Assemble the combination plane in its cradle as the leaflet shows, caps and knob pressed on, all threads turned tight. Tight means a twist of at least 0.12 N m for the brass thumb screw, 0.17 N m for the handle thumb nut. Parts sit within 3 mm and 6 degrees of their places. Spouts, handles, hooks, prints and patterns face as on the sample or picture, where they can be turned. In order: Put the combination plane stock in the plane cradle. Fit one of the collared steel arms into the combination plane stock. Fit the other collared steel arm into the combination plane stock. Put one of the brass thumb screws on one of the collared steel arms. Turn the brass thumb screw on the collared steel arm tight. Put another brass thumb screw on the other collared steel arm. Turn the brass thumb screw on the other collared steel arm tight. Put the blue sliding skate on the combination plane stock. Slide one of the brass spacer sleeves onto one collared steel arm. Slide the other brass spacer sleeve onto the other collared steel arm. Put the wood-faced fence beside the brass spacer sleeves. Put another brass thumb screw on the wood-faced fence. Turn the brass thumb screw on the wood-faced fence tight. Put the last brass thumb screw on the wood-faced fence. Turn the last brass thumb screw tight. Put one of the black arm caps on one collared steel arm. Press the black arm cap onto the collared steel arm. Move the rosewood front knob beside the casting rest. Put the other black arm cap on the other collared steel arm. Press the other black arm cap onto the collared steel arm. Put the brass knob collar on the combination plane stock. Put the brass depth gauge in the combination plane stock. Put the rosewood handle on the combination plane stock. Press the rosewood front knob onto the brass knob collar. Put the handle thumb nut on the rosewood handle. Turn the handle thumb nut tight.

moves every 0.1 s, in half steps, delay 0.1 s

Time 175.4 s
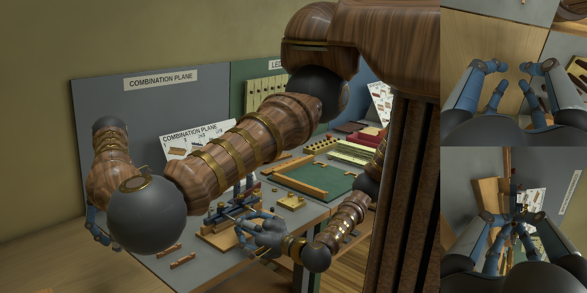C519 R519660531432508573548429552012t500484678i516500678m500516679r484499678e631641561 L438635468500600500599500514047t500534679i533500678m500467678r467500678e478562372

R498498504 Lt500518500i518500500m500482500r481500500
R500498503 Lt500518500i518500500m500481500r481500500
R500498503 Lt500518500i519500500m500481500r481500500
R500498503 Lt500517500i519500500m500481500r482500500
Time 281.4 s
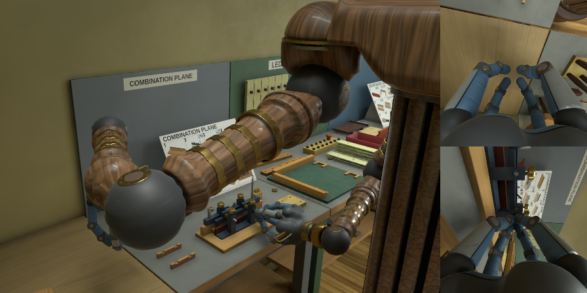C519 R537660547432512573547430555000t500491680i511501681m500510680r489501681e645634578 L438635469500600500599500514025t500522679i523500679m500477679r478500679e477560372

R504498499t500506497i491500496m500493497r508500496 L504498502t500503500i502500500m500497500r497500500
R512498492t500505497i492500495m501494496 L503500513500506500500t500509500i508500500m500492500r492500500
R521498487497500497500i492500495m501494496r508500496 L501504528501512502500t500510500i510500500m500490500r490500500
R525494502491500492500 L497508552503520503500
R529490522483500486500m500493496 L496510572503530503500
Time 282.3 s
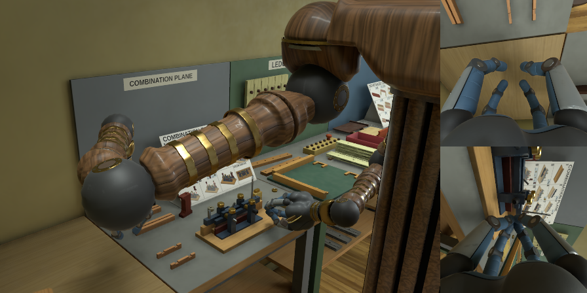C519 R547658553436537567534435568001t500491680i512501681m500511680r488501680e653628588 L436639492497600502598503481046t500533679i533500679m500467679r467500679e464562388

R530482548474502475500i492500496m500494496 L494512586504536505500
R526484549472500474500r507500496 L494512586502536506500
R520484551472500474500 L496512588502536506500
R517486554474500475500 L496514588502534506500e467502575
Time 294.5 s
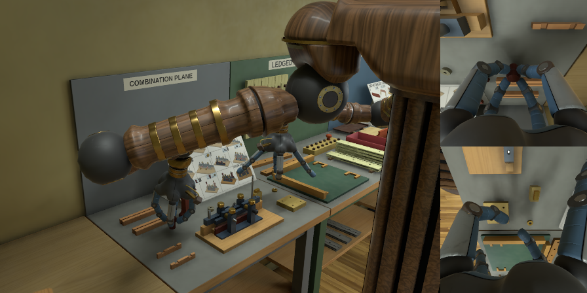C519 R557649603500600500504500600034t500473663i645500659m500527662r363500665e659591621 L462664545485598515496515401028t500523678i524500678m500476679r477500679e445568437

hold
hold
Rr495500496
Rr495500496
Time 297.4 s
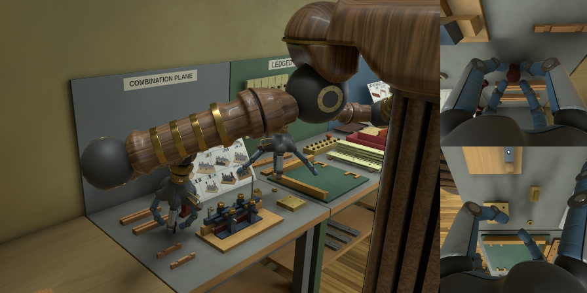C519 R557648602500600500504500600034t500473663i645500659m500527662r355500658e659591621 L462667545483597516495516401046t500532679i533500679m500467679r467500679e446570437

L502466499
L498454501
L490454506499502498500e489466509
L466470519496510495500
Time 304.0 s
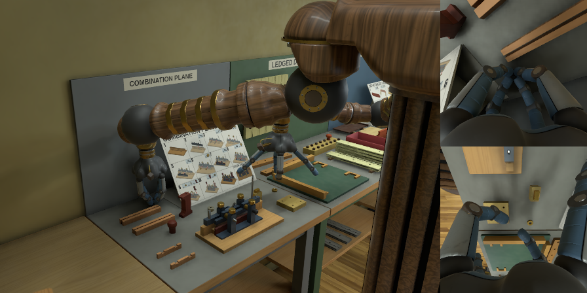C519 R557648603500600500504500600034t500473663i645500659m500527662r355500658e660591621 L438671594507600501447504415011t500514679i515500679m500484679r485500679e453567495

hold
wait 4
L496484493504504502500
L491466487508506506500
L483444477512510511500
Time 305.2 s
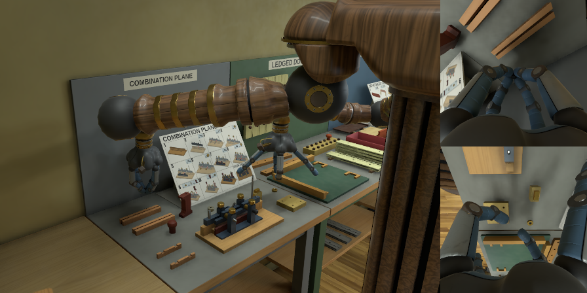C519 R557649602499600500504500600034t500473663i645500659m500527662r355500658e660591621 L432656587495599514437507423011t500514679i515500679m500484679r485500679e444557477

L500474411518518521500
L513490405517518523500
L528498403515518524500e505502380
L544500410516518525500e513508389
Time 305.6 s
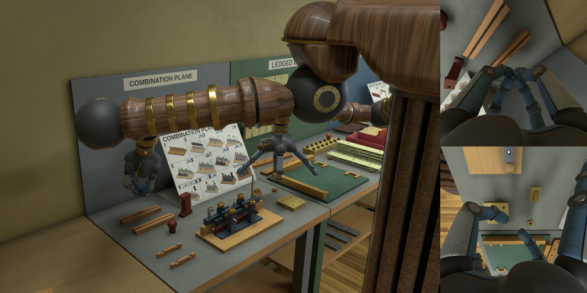C519 R557648602500600500504500600034t500473663i645500659m500527662r355500658e660591621 L432649566479593531425505435011t500514679i515500679m500484679r485500679e441553448

L559500418516516525500
L571502432514514525500
L573502443512514524500
L557500462509510516500
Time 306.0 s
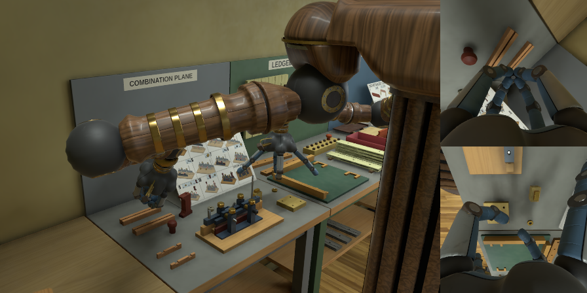C519 R557648602500600500504500600034t500473663i645500659m500527662r355500658e659591621 L445649550466583545417496444011t500514679i515500679m500484679r485500679e446557423

L539498478505506512500
L519500492
hold
hold
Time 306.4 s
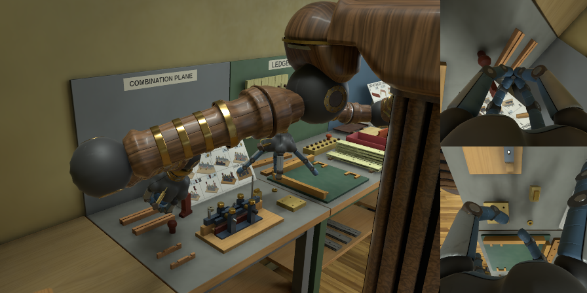C519 R557648602500600500504500600034t500473663i645500659m500527662r355500658e659591621 L452649545462579549415492448011t500514679i515500679m500484679r485500679e450563415

hold
L503496497
hold
hold
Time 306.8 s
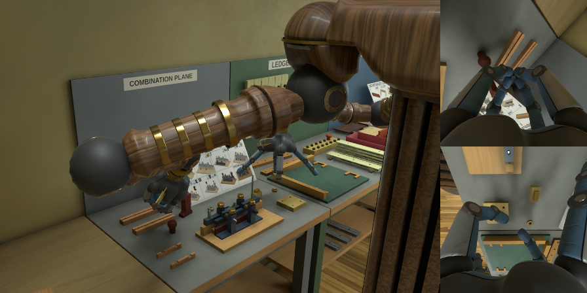C519 R557648602500600500504500600034t500473663i645500659m500527662r355500658e659591621 L451649545462579549415492448011t500514679i515500679m500484679r485500679e450563415

hold
hold
hold
L503500500
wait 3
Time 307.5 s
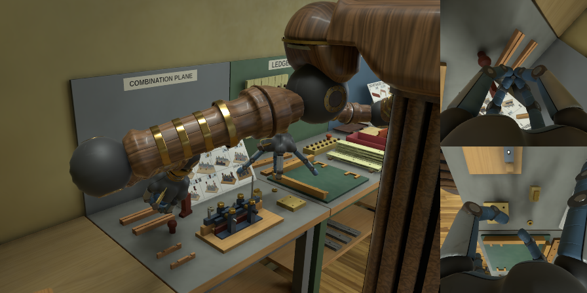C519 R557648602500600500504500600034t500473663i645500659m500527662r355500658e659591621 L451649545462579549415492448011t500514679i515500679m500484679r485500679e450563415

L503498500
R501500502 L501498502 B499500500
R500500503 L500498503 B498500500
R500498506 L500498506 B496500500
R498498507 L498496507 B495501500
R498498510 L498496510 B494501500
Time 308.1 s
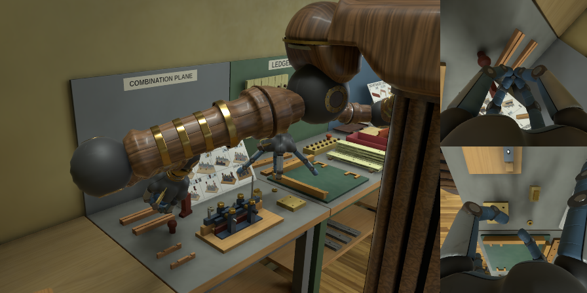C519 R557649603500600500504500600034t500473663i645500659m500527662r355500658e660591620 L451649546462579549415492448011t500514679i515500679m500484679r485500679e450563415

R495498512 L495498512 B493501500
R493498514 L493500514 B492501500
R492498515 L493498516 B491501500
R491500518 L493496516 B490501500
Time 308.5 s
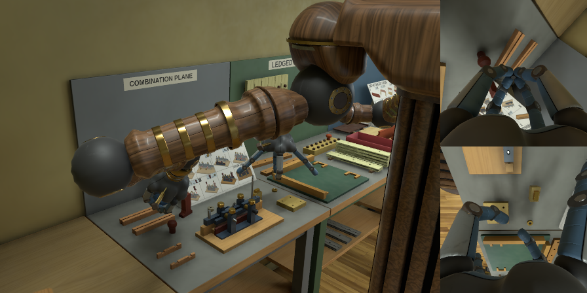C519 R557648603500600500504500600034t500473663i645500659m500527662r355500658e660590618 L451649546462579549415492448011t500514679i515500679m500484679r485500679e450563415

R493500519 L491496518 B489501500
R493498519 L490498519 B488501500
R490498522e488488508 L490498522 B487501500
R488498523e485486507 L490498522 B486501500
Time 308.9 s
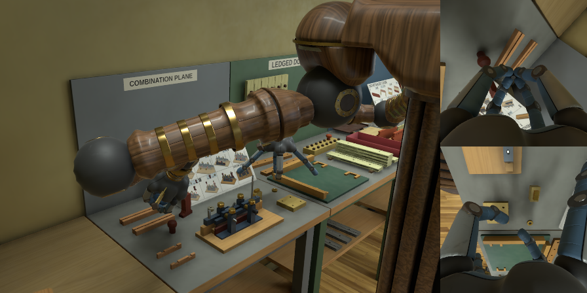C519 R557649603500600500504501600034t500473663i645500659m500527662r355500658e660590614 L451649546462579549415492448011t500514679i515500679m500484679r485500679e452563415

R488498523 L489498525 B486501500
R488498523 L488496526 B485501500
R486500527 L485496526 B485502500
R486498527 L488498526 B485502500
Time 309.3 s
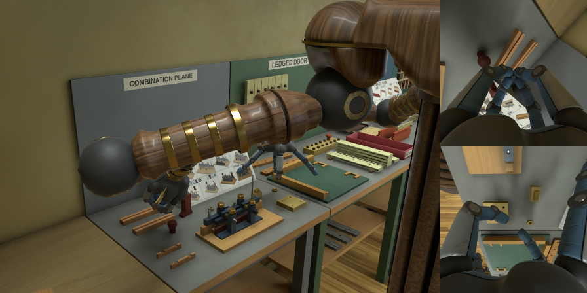C519 R557649603500600500504500600034t500473663i645500659m500527662r355500658e661587610 L451649546463579549415492448011t500514679i515500679m500484679r485500679e454563415

R485498526 L485498526 B484501500
R486500527 L486498527 B483501500
R488498529e482488507 L488496529 B483502500
R486496527e482486507 L486496527 B484502500
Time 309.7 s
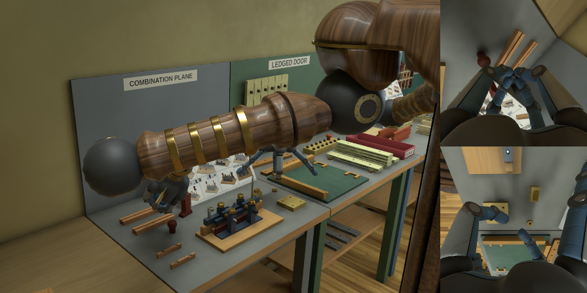C519 R557649603500600499504501600034t500473663i645500659m500527662r355500658e661586605 L451649546463579549415492448011t500514679i515500679m500484679r485500679e456563414

R485498529e480490504 L485498529 B484501500
R485500529e481492503 L485498529 B484501500
R486500527e481492503 L488498529 B483502500
R488498526e481492503 L487496524 B484502500
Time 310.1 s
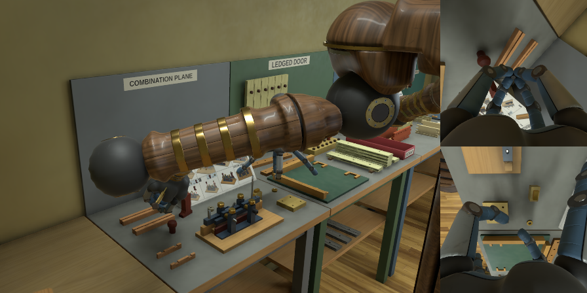C519 R557649603500600499504501600034t500473663i645500659m500527662r355500658e662583600 L451649546463579549415492448011t500514679i515500679m500484679r485500679e459562414

R488496526e481492503 L487496524 B484502500
R488498526e479492503 L487498524 B485501501
R487500524e479492503 L488498526 B485501500
R488498523 L489496525 B486501500
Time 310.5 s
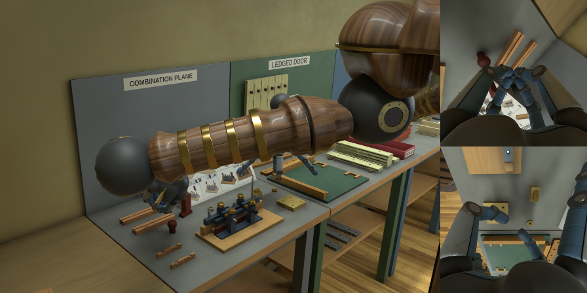C519 R557649603500600500504500600034t500473663i645500659m500527662r355500658e661582594 L451649545462579548415492447011t500514679i515500679m500484679r485500679e462562413

R491498523 L488496523 B486502500
R490498522 L491498521 B487501500
R489498518 L491498518 B488501500
R490498516 L491498518e498492525 B489501500
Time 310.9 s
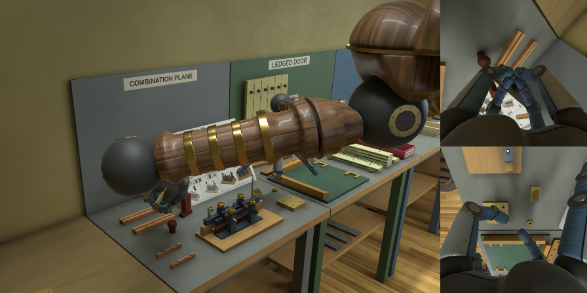C519 R557648603500600500504500600034t500473663i645500659m500527662r355500658e661580589 L452649546463579549415492448011t500514679i515500679m500484679r485500679e464561413

R493500516 L491498518e499496527 B490501500
R495498515 L495498515e500498521 B491501500
R496498514 L495498512e501504520 B492501500
R495498512 L496498511e501504517 B493501500
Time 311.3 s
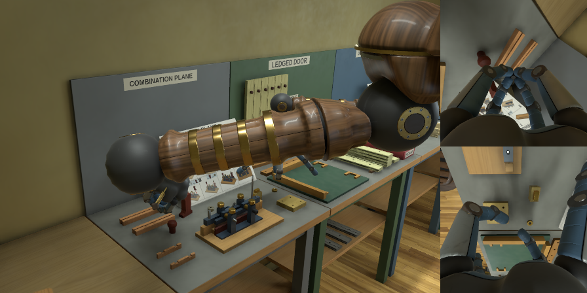C519 R557649603500600500504500600034t500473663i645500659m500527662r355500658e661579585 L451649546462579549415492448011t500514679i515500679m500484679r485500679e466560413

R495498510 L498498510i489499493m499512493e501504517 B494500500
R498498507 L498496507e500500516 B495500500
R501498507 L500496506 B497500500
B498501500
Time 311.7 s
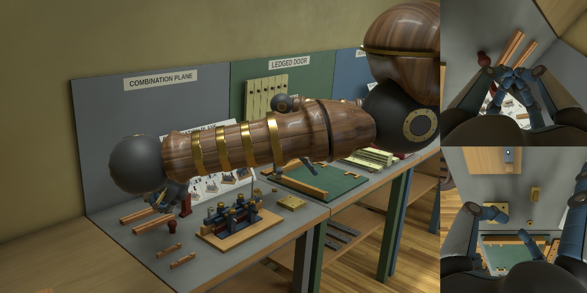C519 R557649603500600500504500600034t500473663i645500659m500527662r355500658e660578583 L451649546462579549415492448011t500514679i515500678m500484679r485500679e468560412

L501498502
R502500499
L502498499
hold
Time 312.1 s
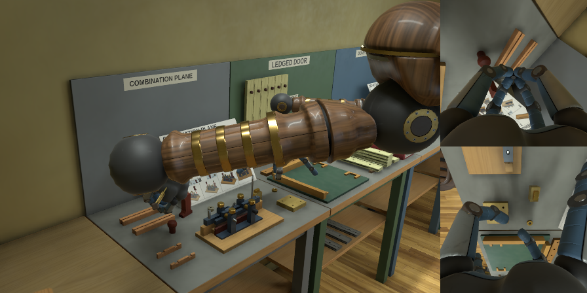C519 R557649603500600500504500600034t500473663i645500659m500527662r355500658e660578583 L451649546462579549415492448011t500514679i515500678m500484679r485500679e468560412

hold
L516498491501502504500
L533500483503504510500i489500495r512500493
L552506469507508518500
L572508458511512525500
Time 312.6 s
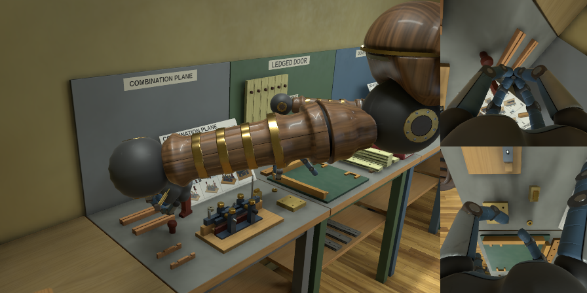C519 R557649603500600500504500600034t500473663i645500659m500527662r355500658e660578583 L454649544460577550415489449011t500514679i515500678m500484679r485500679e468562410

L585508452512512529500
L589510450512510529500
L589510453512510532500
L589510453510510533500e528562471
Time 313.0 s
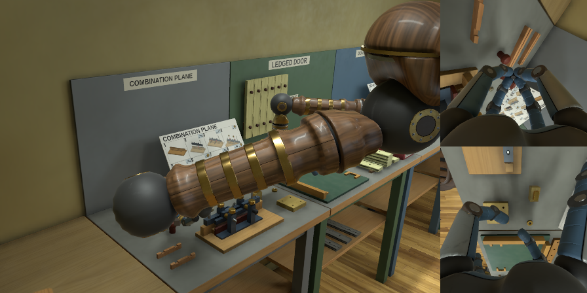C519 R557648603500600500504500600034t500473663i645500659m500527662r355500658e660578583 L471651534451564560414476455011t500514679i515500679m500484679r485500679e473575398

L590512455510510533500e528558481
L588514459510508533500
L588514462510508533500
L588514465510506533500
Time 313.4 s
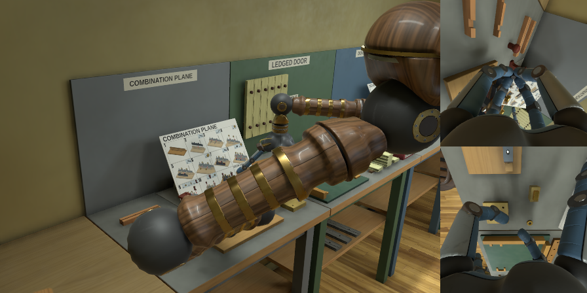C519 R557649603500600500504500600034t500473663i645500659m500527662r355500658e660578583 L490653525442545568419458459011t500514679i515500679m500484679r485500679e479588392

L587516473509504535500m500511494
L586518484509504535500
L582522504507504533500
L578524523507502533500
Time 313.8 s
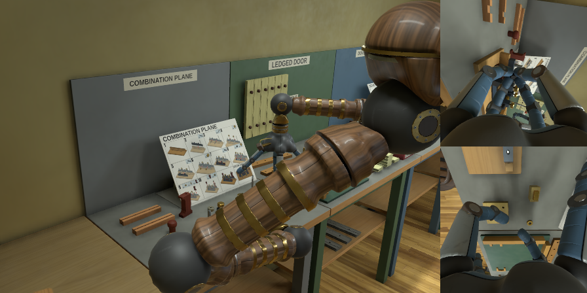C519 R557649603500600500504500600034t500473663i645500659m500527662r355500658e660578583 L508655519436525573430442459011t500514679i515500679m500484679r485500678e487601396

L562522536506500529500
L542518537505500522500
L517510530502500512500
L498502520
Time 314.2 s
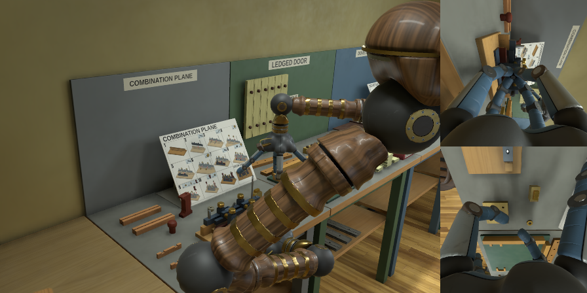C519 R557649603500600500504500600034t500473663i645500659m500527662r355500658e660578583 L521659526434508574443431456011t500514679i515500679m500484679r485500678e497614410

L494498508
hold
hold
hold
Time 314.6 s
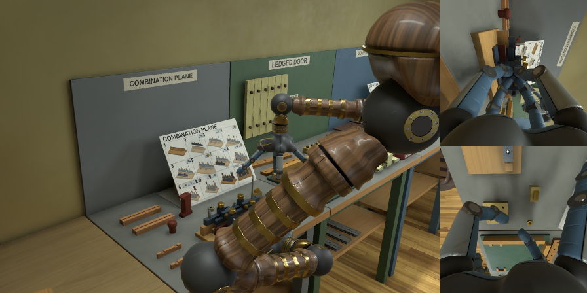C519 R557649603500600500504500600034t500473663i645500659m500527662r355500658e660578583 L521660529433507574444430456011t500514679i515500679m500484679r485500678e497615412

hold
hold
L500498497501500502500
hold
hold
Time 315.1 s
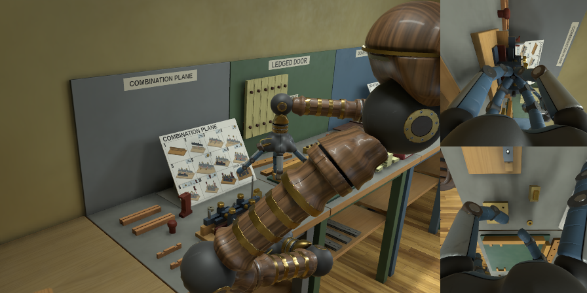C519 R557649603500600500504500600034t500473663i645500659m500527662r355500658e660578583 L521660529433506574444430456011t500514679i515500679m500484679r485500678e497615412

hold
L500498503
L495498507
L494498508500498500500
L492498509
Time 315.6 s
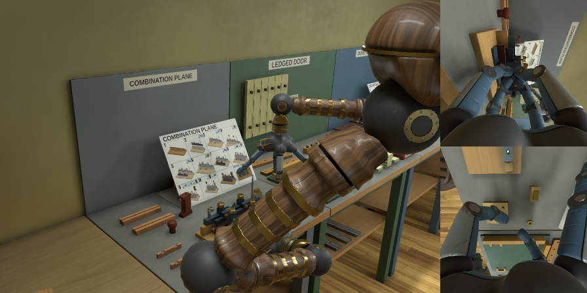C519 R557649603500600500504500600034t500473663i645500659m500527662r355500658e660578583 L520660530433506574445429456011t500514679i515500679m500484679r485500678e497615412

L494498508
L494500505
L495500504
L497498503
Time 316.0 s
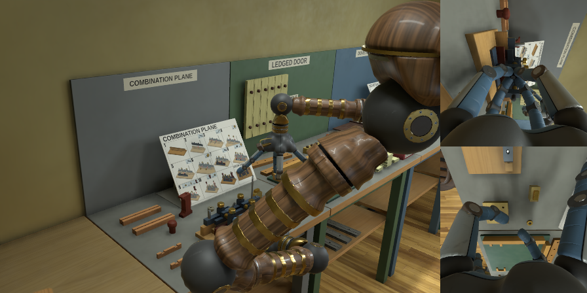C519 R557649603500600500504500600034t500473663i645500659m500527662r355500658e660578583 L518660532433506574445430455011t500514679i515500679m500484679r485500678e497615413

L498498501
hold
hold
L500498500
L498498504
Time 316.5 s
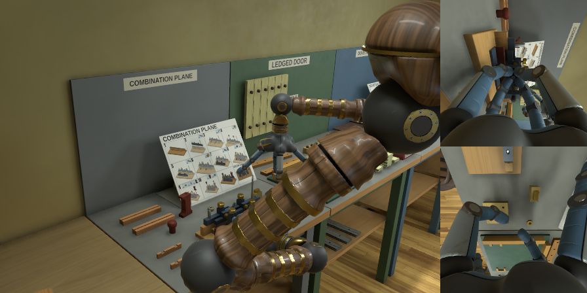C519 R557649603500600500504500600034t500473663i645500659m500527662r355500658e660578583 L518660532433506574445430455011t500514679i515500679m500484679r485500678e497615413

L498500504
L500500503
Lt501491495i488499493r511501493
L500498500
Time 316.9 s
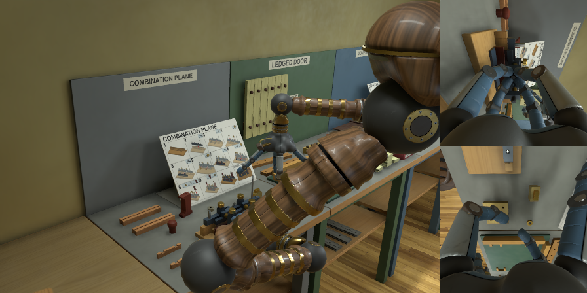C519 R557649603500600500504500600034t500473663i645500659m500527662r355500658e660578583 L517660533433506574445430455011t500514679i515500679m500484679r485500678e497615413

hold
hold
Lt501494496i491500495m500508496r509500495
Lt500498499i497500499m500503499r503500499
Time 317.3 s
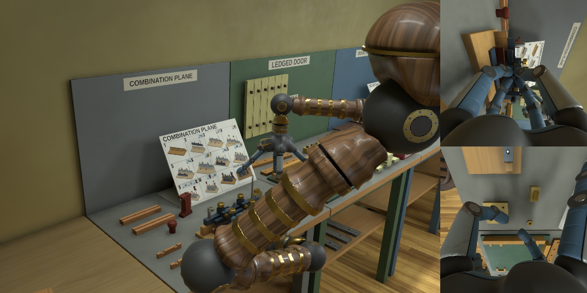C519 R557649603500600500504500600034t500473663i645500659m500527662r355500658e660578583 L517660533433506574445430455011t500514679i515500679m500484679r485500678e497615413

Lt500501500i501500500m500499500r499500500
Lt500501500i501500500m500499500r499500500
Lt500502500i502500500m500498500r498500500
Lt500502500i502500500m500498500r498500500
Lt500505500i505500500m500496500r496500500
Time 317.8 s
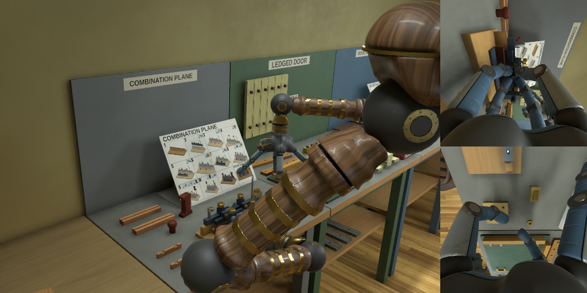C519 R557649603500600500504500600034t500473663i645500659m500527662r355500658e660578583 L517660533433506574445430456015t500516679i517500679m500482679r483500679e497615413

hold
Li503500500
hold
hold
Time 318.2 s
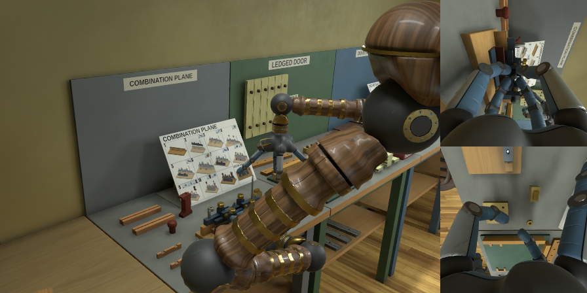C519 R557649603500600500504500600034t500473663i645500659m500527662r355500658e660578583 L517660533433506574445430456023t500521679i521500679m500479679r479500679e497615413

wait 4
L506500492
L512500487
L515498484
L514498486
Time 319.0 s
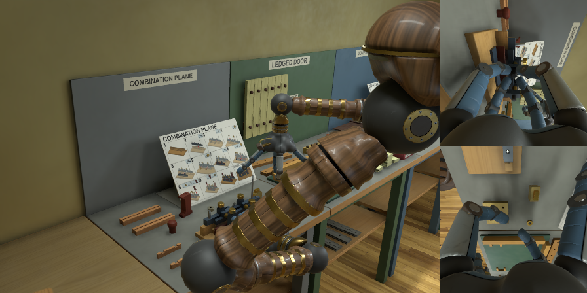C519 R557649603500600500504500600034t500473663i645500659m500527662r355500658e660578583 L518660532433506574445430456023t500521679i521500679m500478679r479500679e497615413

L508498491
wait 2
Lt500497500i497500500m500504500r502500500
Lt500495500i495500500m500506500r504500500
Lt500495500i494500500m500506499r505500500
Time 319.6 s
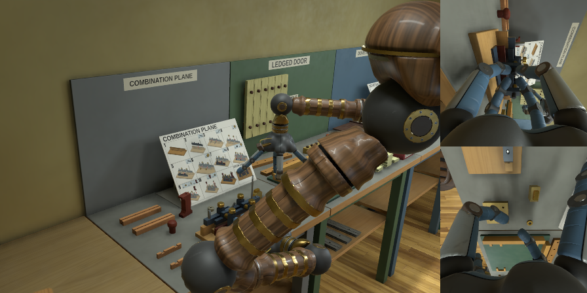C519 R557649603500600500504500600034t500473663i645500659m500527662r355500658e660578583 L520660530433506574445430456022t500521679i521500679m500479679r479500679e498615412

Lt500495500i494500500m500507499r505500500
Lt500495500i494500500m500506500r505500500
Lt500495500i494500499m500505500r505500500
Lt500495500i494500499m500506500r505500500
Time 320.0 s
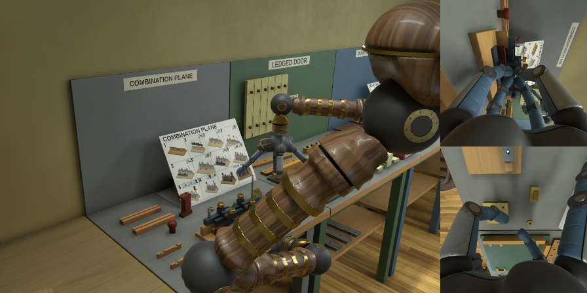C519 R557649603500600500504500600034t500473663i645500659m500527662r355500658e660578583 L520660530433506574445430455008t500514679i514500680m500486679r485500679e498615412

Lt500495500i493500499m500506499r506500500
Lt500494499m500506499r507500499
Lt500497498i495500498m500505498r504500498
Lt500493496i491500495m500510495r509500495
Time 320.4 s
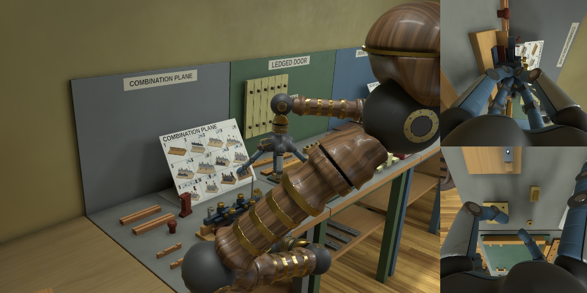C519 R557649603500600500504500600034t500473663i645500659m500527662r355500658e660578583 L520660530433506574445430455003t500511681i512500681m500489681r488500681e498615412

Li490500495
Lt500493497
hold
Lt500494497i491500495
L498500501
L497500505i492499495m500509495
L492498509
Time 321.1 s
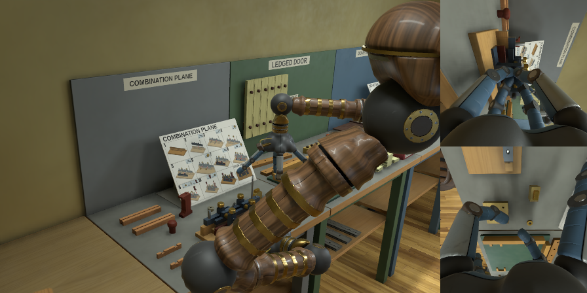C519 R557649603500600500504500600034t500473663i645500659m500527662r355500658e660578583 L520660531433506574445430455001t500510680i511500681m500490681r488500680e498615412

L489498512t500492496i488500494m500512494r511500494
L485498516
L481500518i488500494
L480500520t500492496r511500494
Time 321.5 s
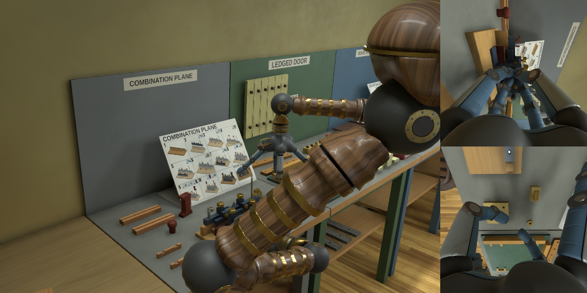C519 R557648602499600500504500600034t500473663i645500659m500527662r355500658e660578582 L519660532433506574445430456000t500510680i511500681m500490681r488500680e498615413

L477500522
L477500522
hold
L479500515
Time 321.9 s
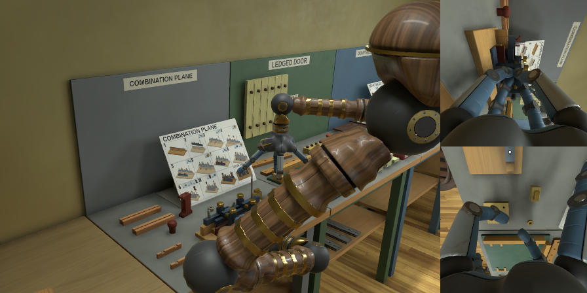C519 R557648602499600500504500600034t500473663i645500659m500527662r355500658e660578582 L519660532433506574444430456000t500509680i511499681m500490681r488500680e498615413

L484498509
L490498503
L494498500
L499498496
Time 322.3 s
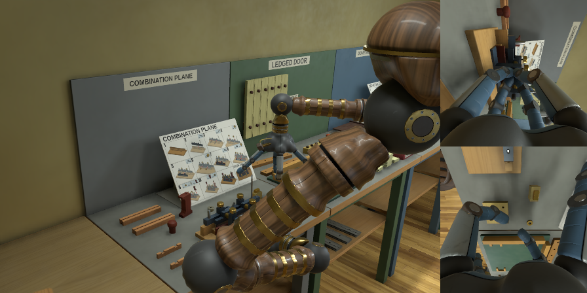C519 R557649603500600500504500600034t500473663i645500659m500527662r355500658e660578583 L520660532433506574444430456000t500510680i511499681m500490681r488500680e498615413

L502498490
Lm501513493
L502498496
hold
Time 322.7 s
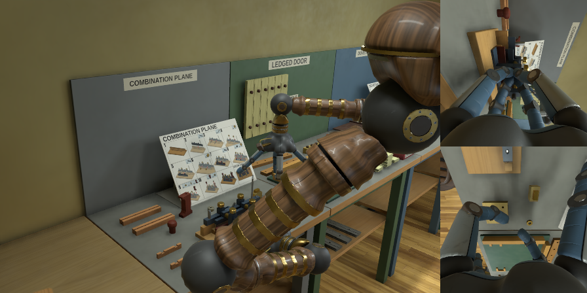C519 R557649603500600500504500600034t500473663i645500659m500527662r355500658e660578583 L520660531433506574445430456000t500509680i511499681m500490681r488500680e498615413

hold
Lt500491496i487501493m500514493r513500494
Lt500490495i485501492m500515492r514500493
Lt500490494i484501491m500516491r515500492
Lt500489494i483500491r516500491
Lt500488493i481500489m500518489r518500490
Lt500490494i484501491m501515491r515500491
R502500499t500497500m500503500 L503500497t500495497i491501495m500508495r508500496
R501506507497504500500t500492502m500509503 L508498488i492501495r508501496
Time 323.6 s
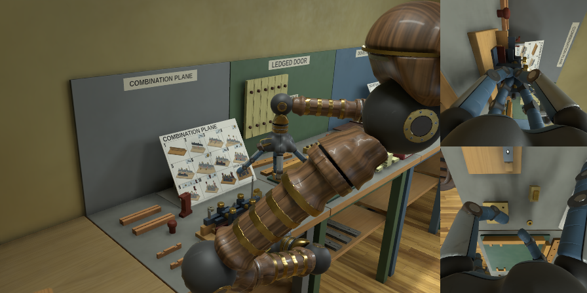C519 R557649603500600500504500600034t500473663i645500659m500527662r355500658e660578583 L520660531433506574445430455000t500509680i511499681m500490681r489500681e498615413

R501516517494510502500t500490505m500510506 L512496477496500498500m499508495r508501496
R502532533488516505500t500493504m500508505 L503492469491500492500i492500495r508501495
R502544546483522504500 L489486465486500486500
R502550551481526503500 L478482458479500481500r507500496
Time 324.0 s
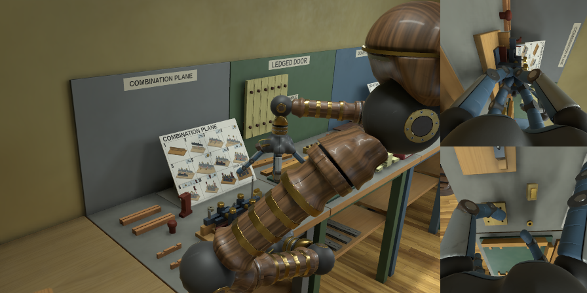C519 R557651606498600496509504600051t500465666i645500659m500535667r355500658e659580582 L521660527433509574444429457001t500510680i512500681m499490681r488500681e496614410

R502548551481524503500 L471478457476500478500t500495497i492500496m500508496
R500536537487518503500 L464478467475500477500
R501522523494512502500 L460482481472500476500
R503508510498506501500 L458484494472500476500t500495497
